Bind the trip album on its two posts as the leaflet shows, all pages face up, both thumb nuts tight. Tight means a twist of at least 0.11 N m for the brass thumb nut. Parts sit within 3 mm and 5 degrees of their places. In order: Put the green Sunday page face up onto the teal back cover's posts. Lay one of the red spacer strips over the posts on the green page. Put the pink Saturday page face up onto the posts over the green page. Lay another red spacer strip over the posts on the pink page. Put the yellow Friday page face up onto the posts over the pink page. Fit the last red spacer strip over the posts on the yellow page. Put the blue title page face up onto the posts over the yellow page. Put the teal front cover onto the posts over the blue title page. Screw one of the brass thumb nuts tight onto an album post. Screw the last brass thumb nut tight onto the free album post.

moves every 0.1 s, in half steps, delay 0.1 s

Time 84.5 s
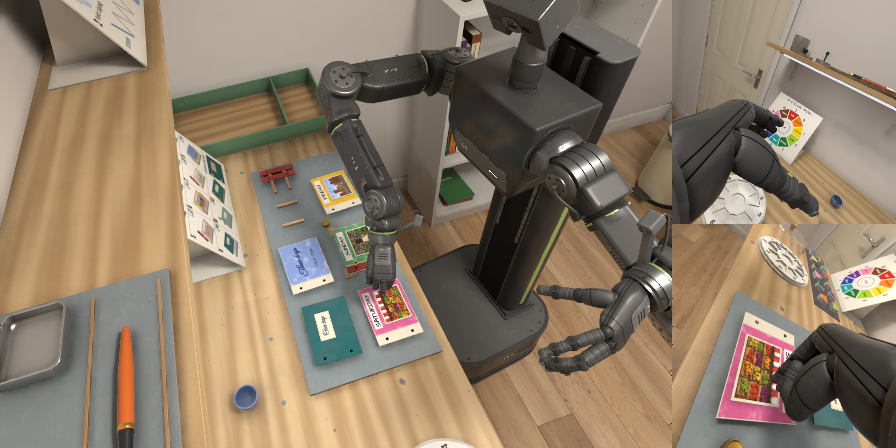C550 R514721388500600500492500400000t517537567i515540604m505537563r492534555l481532551e491647476 L558634319411541520526508596081t513510603i518411604m503410605r489410602l476412586e639685345

Rt500500507i499510503m500500503r500500501
Rt498492524i497533503m499508518r500499510l500499504
Rt497470535i499555495m498536534r498518534l499503521
Rt496445524i503560484m498563527r496556539l496530537
Rt495440501i505543482m499562511r497573522l492565522
Ri503521487r500557501l494566501
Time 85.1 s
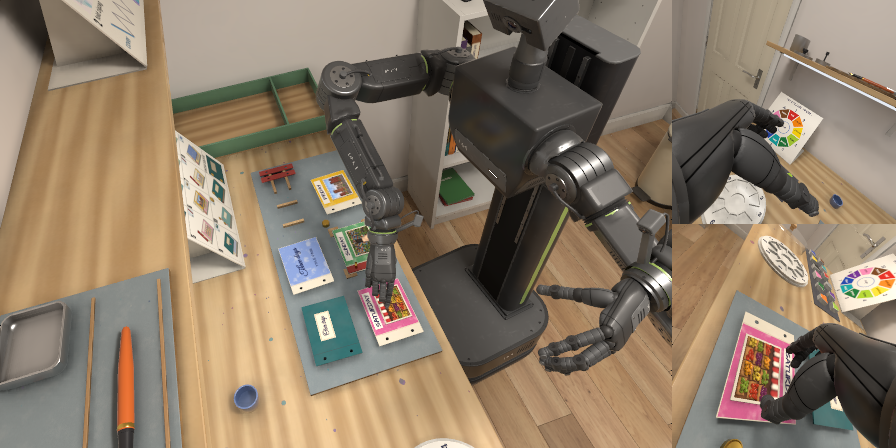C550 R514721388500600500492500400076t514500604i514596601m503581599r489565597l478545583e491647476 L558634319411541520526508596081t513510603i518411604m503410605r489410602l476412586e639685345

Rt499480487i502509492m501519493
Rt501493493i501503496r501512493l501514489
Rt501499498i501495503m500500501r500501500l502501499
R502500499500510500500t501504503i501493505m500495504r500497503l502498502
R502500493500520500500i500495504r500496504
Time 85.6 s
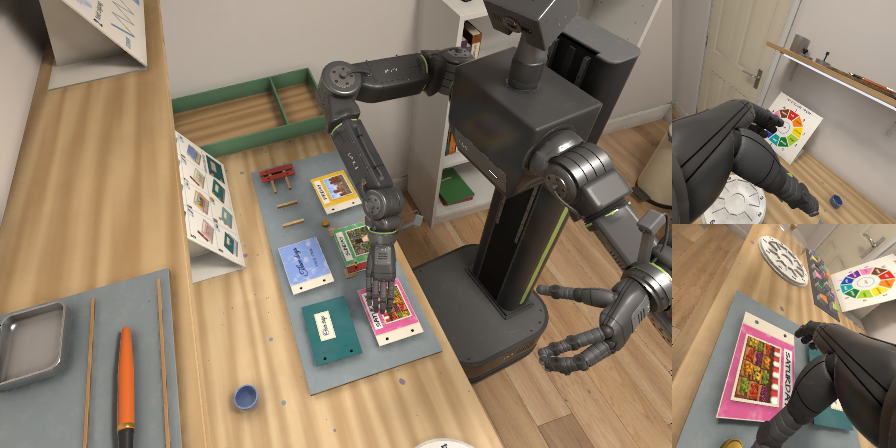C550 R514721388500600500492500400081t512470590i517607592m503609593r489608590l476601575e491647476 L558634319411541520526508596081t513510603i518411604m503410605r489410602l476412586e639685345

R505500489498532501500t500504504i500496504m500495504r500496503
R502500486498540501500t500503503i500497502m500496503r500497502
R504502485498546501500
R503502483498548501500t500503501m500499500r500499501
R504502482498548501500t500502500i500498501m500499500e517512463
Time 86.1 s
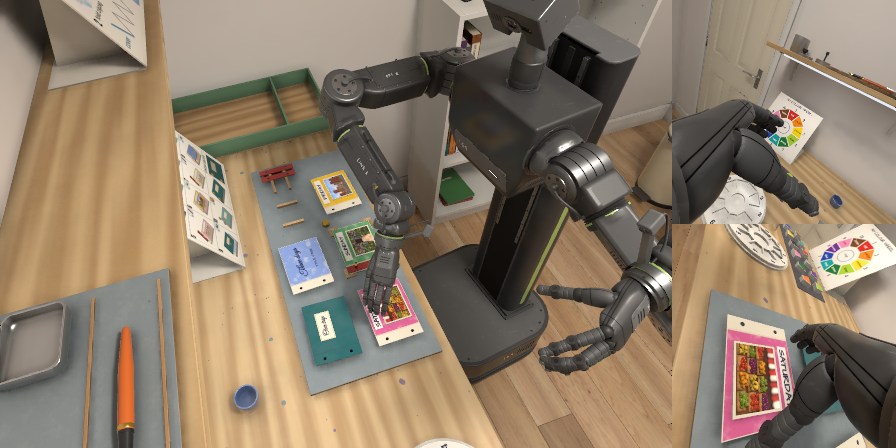C550 R514721386500600500469500405081t513475595i518601597m503602598r490602594l476599577e492650473 L558634319411541520526508596081t513510603i518411604m503410605r489410602l476412586e639685345

R504502485498548501500t500499499i500500501m500500501e523506456
R505502484498546501500t500499500i500501500m500501500e524512455
R505502484498546501500t500502501i500499500m500499500e519536464
R504502482498546501500t500499499i500500499m500500499e519556464
R504502485500548503500t500501501m500500501e521570467
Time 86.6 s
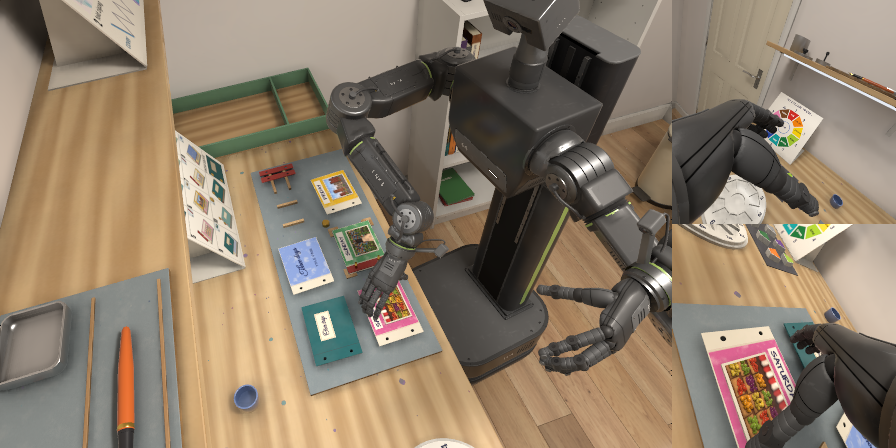C550 R515722381500600499435499424081t513477596i518600597m503601598r490602595l476599577e496653464 L559634319411541520526508596081t513510603i518411604m503410605r489410602l476412586e639685345

R504504485500548503500m500501500e527566463
R504504485498548501500e533524456
R504502485498548501500e542476445
R504500485498546501500e549450442
R504500485500540503500e550448446
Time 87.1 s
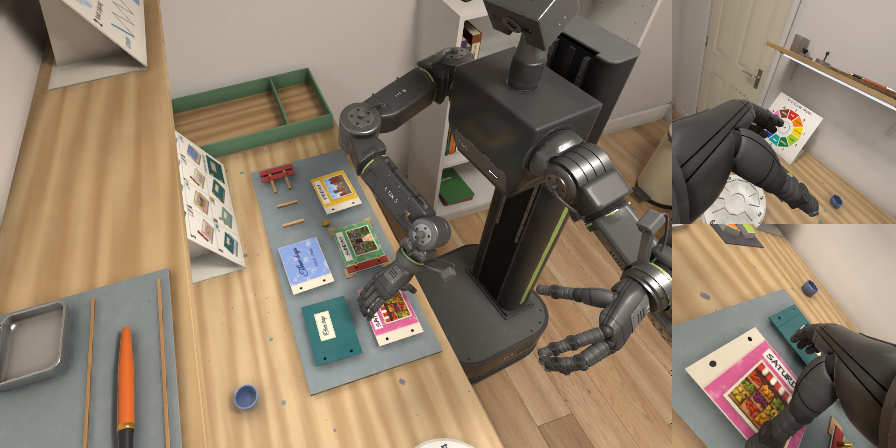C550 R516723377499600499412499452081t513478597i518601596m503602598r490602595l476599577e502661456 L558634319411541520526508596081t513510603i518411604m503410605r489410602l476412586e639684345

R503500488500534503500e544462458
R502498493498522501500e532476469
hold
hold
hold
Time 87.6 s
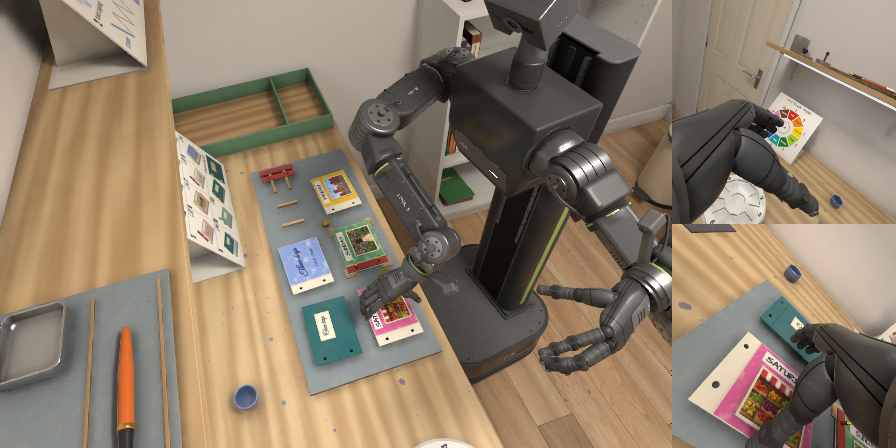C550 R516723375498600499405498470081t513478597i518601596m503602598r490602595l476599577e510653448 L558634319411541520526508596081t513510603i518411604m503410605r489410602l476412586e639684345

hold
R499520506
R499538506e499538498
R499544506e502546496
R501534504e500538500
R501526504500500500500
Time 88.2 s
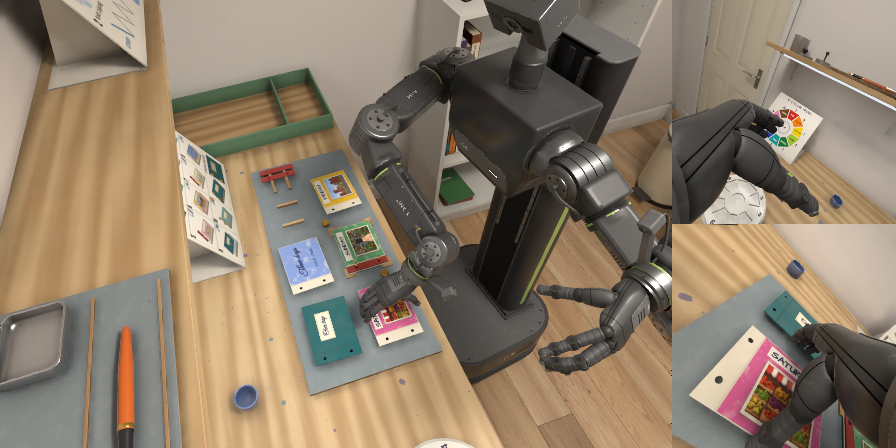C550 R516728375498600499405498470081t513478597i518601596m503602598r490602595l476599577e509658448 L558634319411541520526508596081t513510603i518411604m503410605r489410602l476412586e639684345

R502520503
R501512502
hold
hold
hold
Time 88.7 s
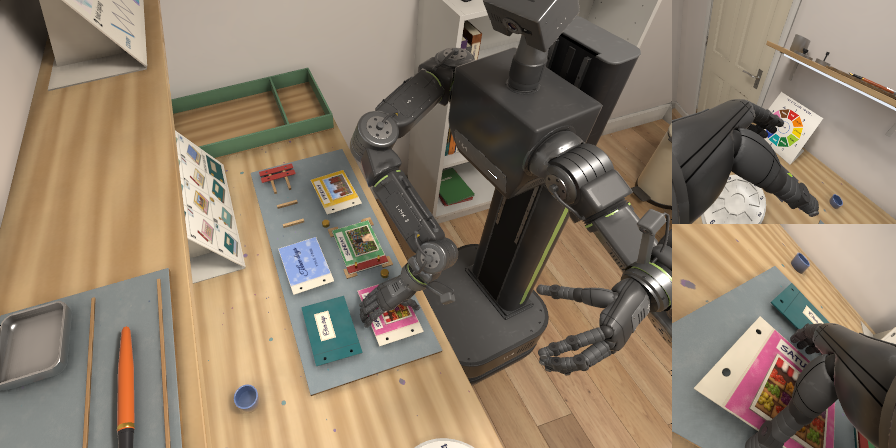C550 R516733375498600499405498470081t513478597i518601596m503602598r490602595l476599577e510661448 L558634319411541520526508596081t513510603i518411604m503410605r489410602l476412586e639685345

Rt500501501i500499501m500497502r500498502l500498502
Rt500504502i500497502m500495503r500495503l500496504
Rt500504502m500495503r500495503l500496504
Rt500504502i500497503m500495503r500495503l500495504
Ri500497502m500495503r500496503l500496503
Rt500498499i500496503m500501500r500498502l500495504
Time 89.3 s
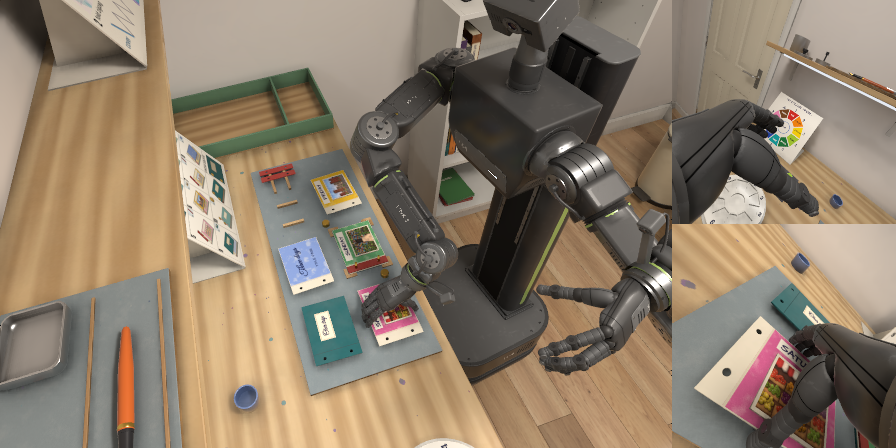C550 R516733375498600499405498470081t513481599i518598599m503597601r490597598l476593582e510661448 L558634319411541520526508596081t513510603i518411604m503410605r489410602l476412586e639685345

Ri500494503m500501499r500501499l500496503
Rt500503501i500498501m500498500r500498501
Rt500505502
Ri500500499r500499500
Ri500499500r500498501
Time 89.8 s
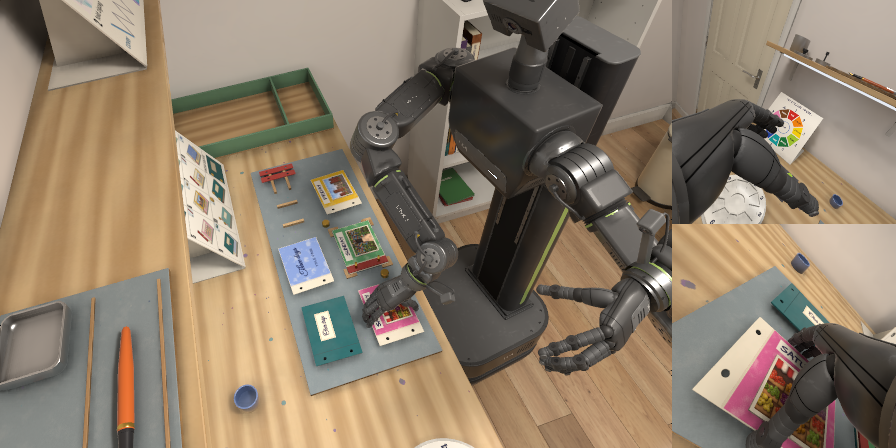C550 R516732375498600499405498470081t513481599i518596600m503596602r490596600l476589585e510661448 L558634319411541520526508596081t513510603i518411604m503410605r489410602l476412586e639685345

Rm500498501
Rt499502501i500498501r500499500
Rr500498501
hold
hold
R500500503502500499500
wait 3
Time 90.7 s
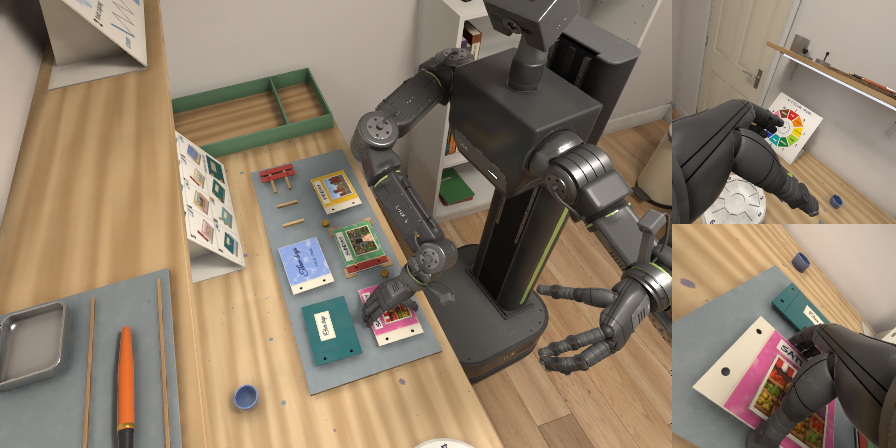C550 R516733375498600500405499470081t513481599i518597600m503596602r489596600l476589585e510661448 L558634319411541520526508596081t513510603i518411604m503410605r489410602l476412586e639685345

R502496503
R502490503
R501484502
R500478503
R500474503e500480497
R500470503t498502500r501497501e502472499
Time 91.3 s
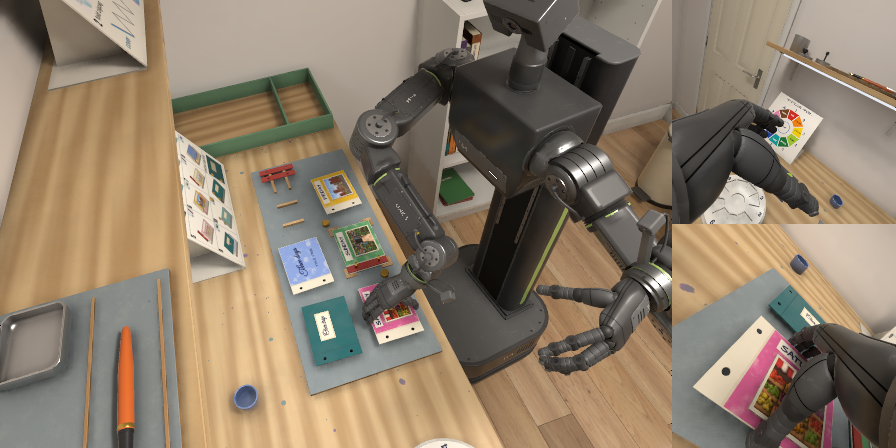C550 R516730375499600500405499470081t513481599i518597600m503596602r489596600l476589585e509660448 L558634319411541520526508596081t513510603i518411604m503410605r489410602l476412586e639685345

R501466502e503468498
R502472503
hold
hold
hold
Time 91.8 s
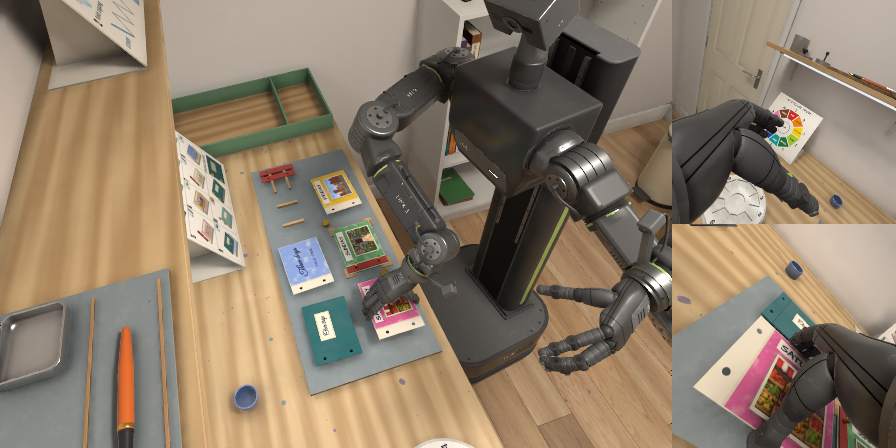C550 R516725375499600500405499470081t513482599i518597600m503596602r490596600l476589585e509655448 L558634319411541520526508596081t513510603i518411604m503410605r489410602l476412586e639684345

hold
R493496525
R484494549e471480531
R475492575e457472549
R472492590e452466560
R470492598
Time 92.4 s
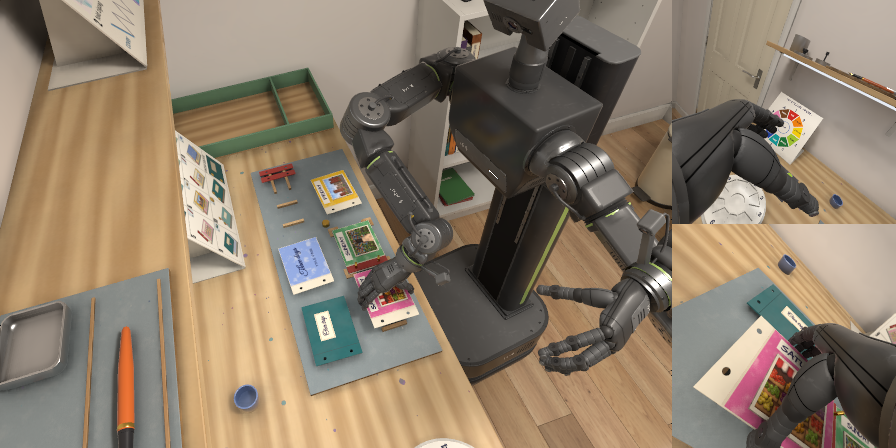C550 R513724384498600500405498470081t513482599i518597600m503596602r490596600l476589585e505652453 L558634319411541520526508596081t513510603i518411604m503410605r489410602l476412586e639684345

R470494601e456460569
R470496601e470444561
R468498602503500500500t499502501r499498501e481432556
R468500602e482442560
R468502602e476460569
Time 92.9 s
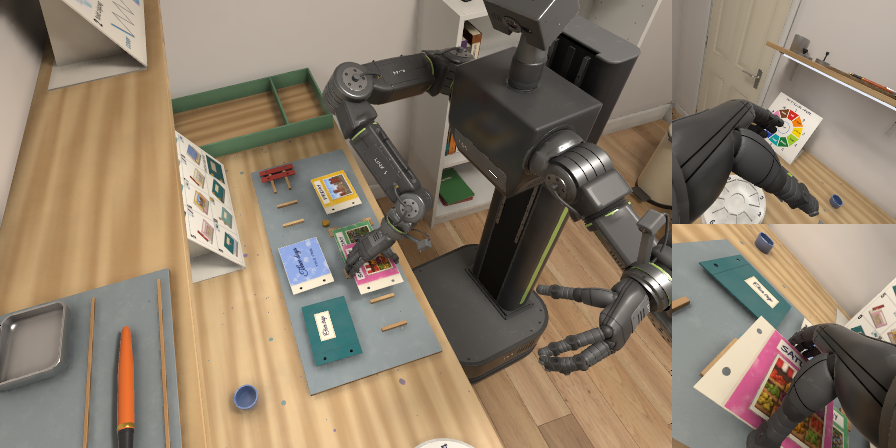C550 R506723405498600499405498469081t513482599i518597600m503596602r490596600l476589585e496642467 L558634319411541520526508596081t513510603i518411604m503410605r489410602l476412586e639685345

R468504602e472478577
R469506600e475486575
R474506586503500500500
R479504567
R488502541
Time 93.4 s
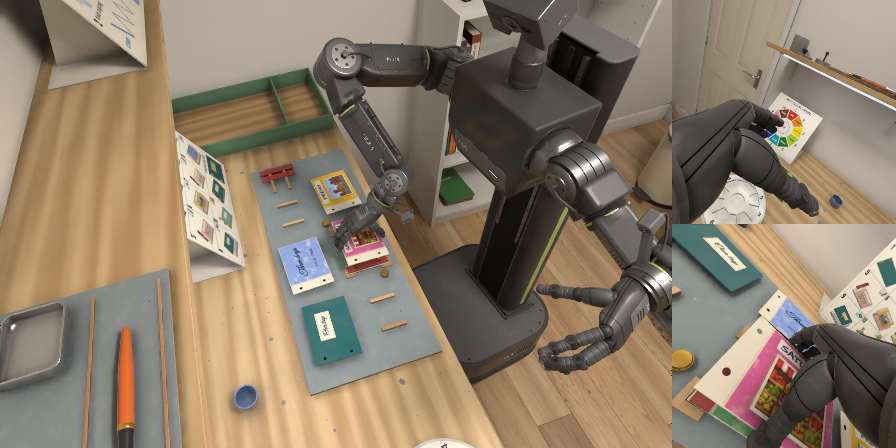C550 R499724425498600500405498469081t513482599i518597600m503596602r489596600l476589585e491636483 L558634319411541520526508596081t513510603i518411604m503410605r489410602l476412586e639685345

R494500522
hold
hold
hold
R504502492
R507504485502498499500
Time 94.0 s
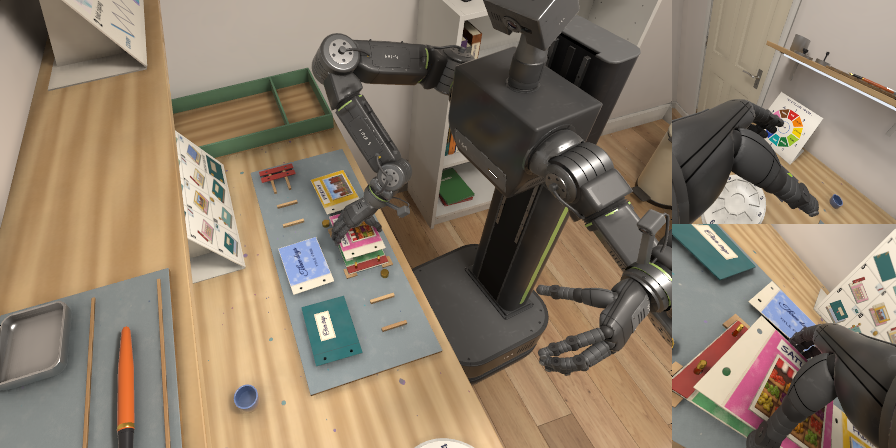C550 R498725429498600501405498469081t513482599i518597600m503596602r489596600l476589585e490636487 L558634319411541520526508596081t513510603i518411604m503410605r489410602l476412586e639685345

R509506479
R508508477
R507508485
R502506493
R502504499
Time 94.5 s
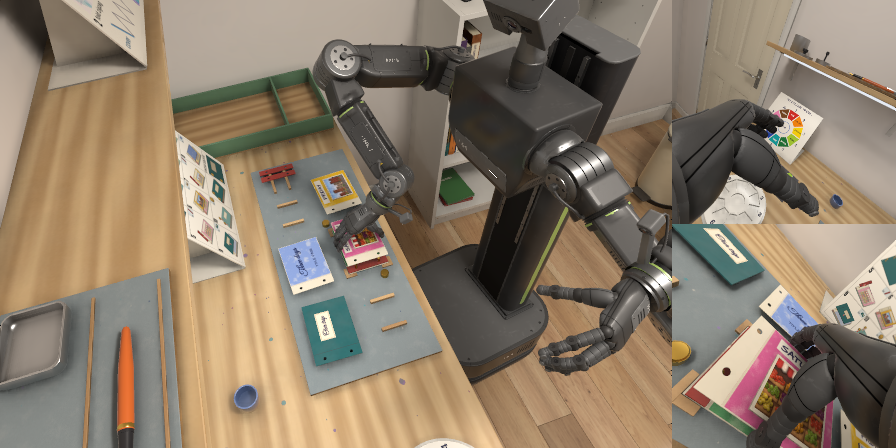C550 R499726424499600502405499468081t513482599i518597600m503596602r489596600l476589585e491638483 L558634319411541520526508596081t513510603i518411604m503410605r489410602l476412586e639685345

R501504502
R502504503i500497501m500499500r501497501
R502504503
hold
hold
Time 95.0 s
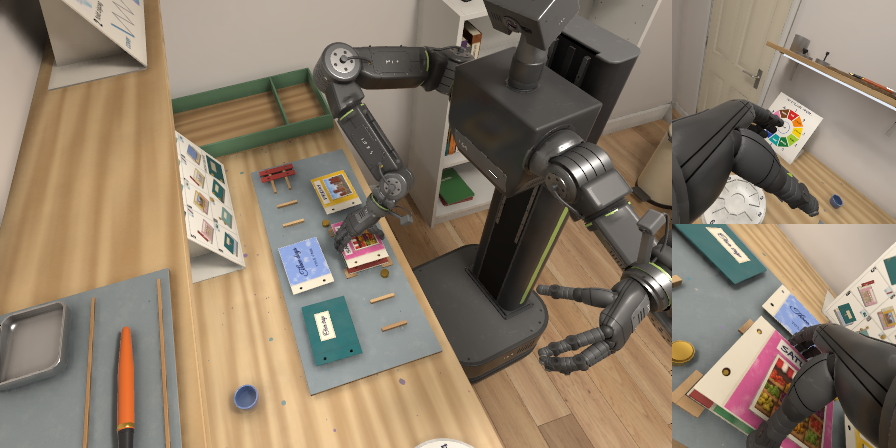C550 R500727424499600502405499468081t513481599i518596600m503596602r490596600l476589585e490638482 L558634319411541520526508596081t513510603i518411604m503410605r489410602l476412586e639685345

R500500503
R500500503501500502500
hold
R501498502
hold
hold
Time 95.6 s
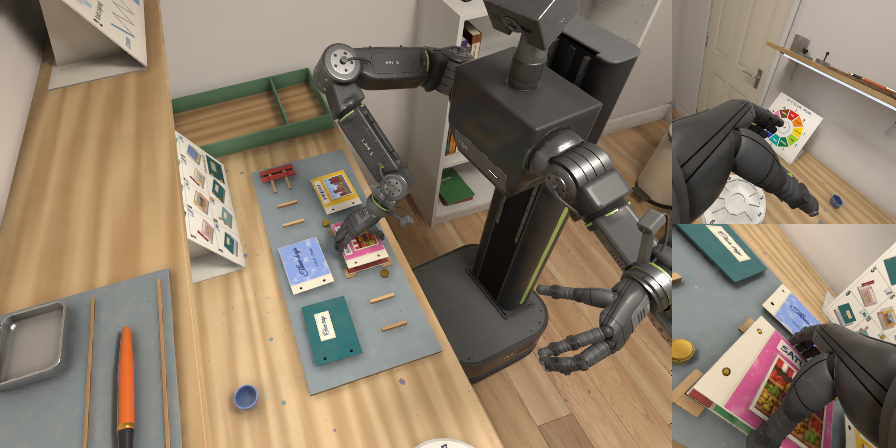C550 R499728424498600503405499468081t513481599i518596600m503596602r490596600l476589585e491639482 L558634319411541520526508596081t513510603i518411604m503410605r489410602l476412586e639685345

hold
R500500503
R500502503
R501504502
R501504502
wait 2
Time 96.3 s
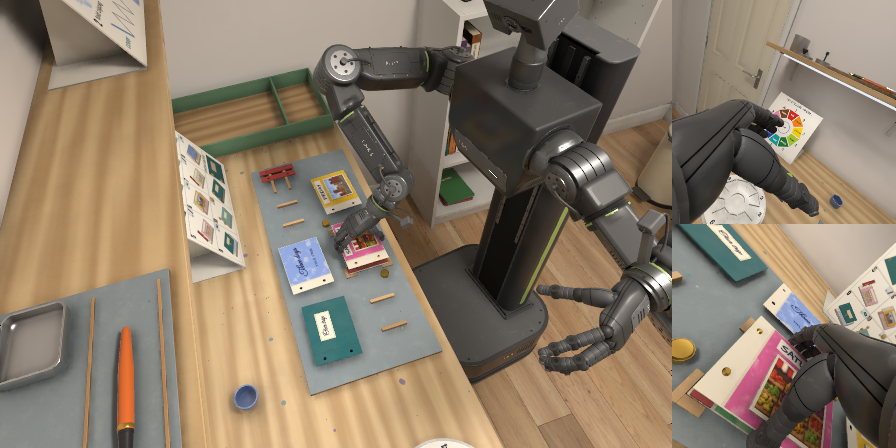C550 R499728424498600503405499468081t513481599i518596600m503596602r490596600l476589585e490639482 L558634319411541520526508596081t513510603i518411604m503410605r489410602l476412586e639685345

hold
R501504504
R501510504e501504494
R501514504500502500500e501506492
R501514502t500503501r500498500
R501514502
